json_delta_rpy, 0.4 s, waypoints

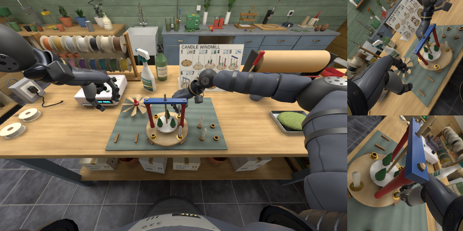R 549 -54 84, 2 0 -100, 31 95 0, 4, tips 15 36 124, 24 53 126, 7 55 125, -10 42 57, -22 42 52. L 429 202 260, 0 0 -100, -87 49 0, 39, tips 15 -20 125, 24 -74 125, 6 -74 126, -10 -40 66, -22 -39 60. Base. Head -3 49. Camera 128 -4 523, 66 -3 -75, -5 -100 0

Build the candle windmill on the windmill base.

{"right": {"position": {"x": 0.1, "y": -1.0, "z": -6.7}, "rotation": {"roll": -0.2, "pitch": 0.2, "yaw": 0.0}, "grip": 0.00, "thumb": {"thumb_x": 3.0, "thumb_y": 11.0, "thumb_z": -4.0}, "index": {"index_x": -1.6, "index_y": -5.2, "index_z": -2.1}, "middle": {"middle_x": -1.0, "middle_y": -6.0, "middle_z": -3.0}, "ring": {"ring_x": -0.2, "ring_y": 0.2, "ring_z": -0.2}, "little": {"little_x": 0.0, "little_y": 0.0, "little_z": -1.0}}, "left": {"position": {"x": 0.6, "y": -0.1, "z": -0.3}, "thumb": {"thumb_x": -0.5, "thumb_y": 0.7, "thumb_z": 0.0}, "index": {"index_x": 0.0, "index_y": 0.6, "index_z": 0.0}, "middle": {"middle_x": 0.0, "middle_y": 0.6, "middle_z": -0.1}, "ring": {"ring_x": 0.0, "ring_y": -0.1, "ring_z": -0.2}, "little": {"little_x": 0.4, "little_y": -0.5, "little_z": -0.4}}, "head": {"pan": -0.1, "tilt": 0.0}}
